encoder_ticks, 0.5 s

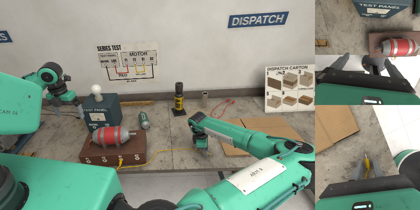R joints 84 57 -102 101 -106 85 -39, 568 -388 18, -2 -26 -97, -100 7 0, 33. L joints 81 50 -57 118 97 -115 68, 488 245 273, 0 0 -100, 0 -100 0, 110. Torso joints 554. Base. Camera -16 -287 720, 80 18 -57, 18 -98 -6
3006,2693,886,3196,839,3019,1610,33,2969,2617,1395,3387,3151,736,2817,110,554,0,0,2048

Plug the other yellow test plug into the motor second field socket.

3001,2691,885,3193,837,3016,1610,0,2969,2617,1395,3387,3151,736,2817,110,554,0,0,2048
